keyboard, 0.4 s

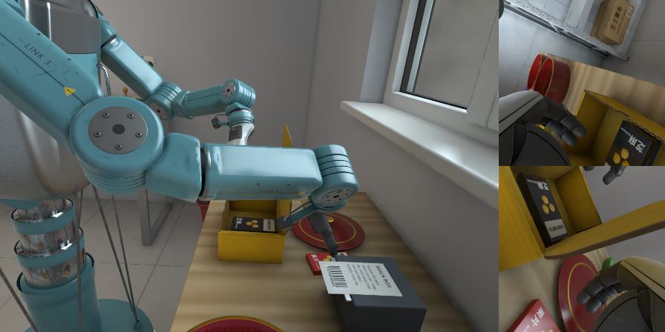R 167 343 514, 37 93 7, -13 -2 99, 66, tips 15 6 125, 21 87 125, 4 87 125. L 7 291 656, 36 93 -6, 25 -4 97, 70, tips 15 -4 124, 21 -89 126, 4 -89 125. Base. Camera 1134, 2 35 94, 100 -4 0

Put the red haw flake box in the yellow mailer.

R> f29 L> d15 r51 w43 i3 e15 l2
